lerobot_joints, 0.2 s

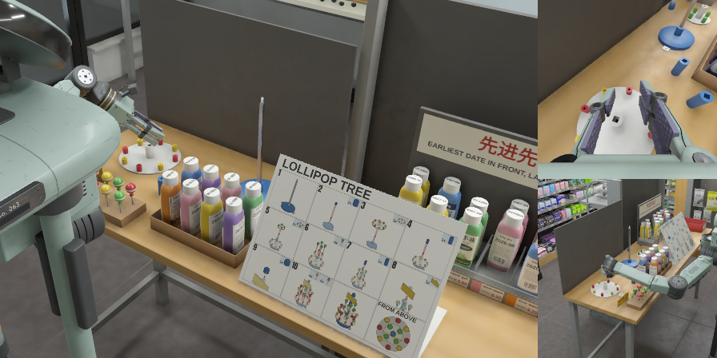R joints -80 80 76 81 61 74 57, 782 236 98, 44 -62 -65, -82 -58 0, 39. Torso joints 620. Base. Camera -383 -745 946, 74 39 -55, 49 -87 4
{"j1.pos": -79.9, "j2.pos": 80.5, "j3.pos": 75.7, "j4.pos": 80.9, "j5.pos": 60.7, "j6.pos": 74.2, "j7.pos": 57.5, "grip.pos": 32, "t1.pos": 619.7, "forward.pos": 0.0, "left.pos": 0.0, "turn_left.pos": 0.0}

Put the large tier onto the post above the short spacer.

{"j1.pos": -79.1, "j2.pos": 80.2, "j3.pos": 75.2, "j4.pos": 75.7, "j5.pos": 60.3, "j6.pos": 76.2, "j7.pos": 61.4, "grip.pos": 32, "t1.pos": 619.7, "forward.pos": -0.1, "left.pos": 0.0, "turn_left.pos": 0.0}
